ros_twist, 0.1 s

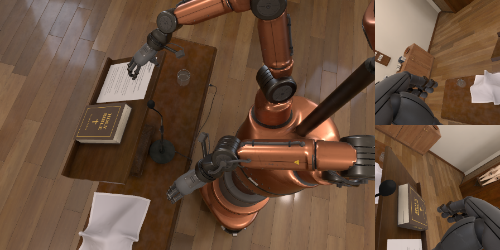R 389 -456 1488, 0 0 -100, 100 0 0, 81, tips 13 -10 103, 18 89 104, 3 90 105, -11 90 102. L 492 -32 1535, 0 0 -100, -100 0 0, 81, tips 13 10 103, 18 -89 104, 3 -89 105, -11 -90 102. Camera 637 95 2467, -25 -28 -93, -85 53 7

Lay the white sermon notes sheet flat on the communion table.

right_twist: {linear: {x: 0.003, y: -0.001, z: -0.005}, angular: {x: 0.00, y: 0.00, z: 0.00}}
right_gripper: {position: 0.081}
right_thumb: {thumb_x: 0.000, thumb_y: 0.000, thumb_z: 0.000}
right_index: {index_x: -0.010, index_y: 0.000, index_z: 0.000}
right_middle: {middle_x: 0.000, middle_y: -0.085, middle_z: -0.005}
right_ring: {ring_x: 0.000, ring_y: -0.045, ring_z: 0.005}
left_twist: {linear: {x: 0.003, y: -0.002, z: -0.003}, angular: {x: 0.00, y: 0.00, z: 0.00}}
left_gripper: {position: 0.081}
left_thumb: {thumb_x: 0.000, thumb_y: 0.000, thumb_z: 0.000}
left_index: {index_x: 0.000, index_y: 0.000, index_z: 0.000}
left_middle: {middle_x: 0.000, middle_y: 0.000, middle_z: 0.000}
left_ring: {ring_x: 0.000, ring_y: 0.000, ring_z: 0.000}
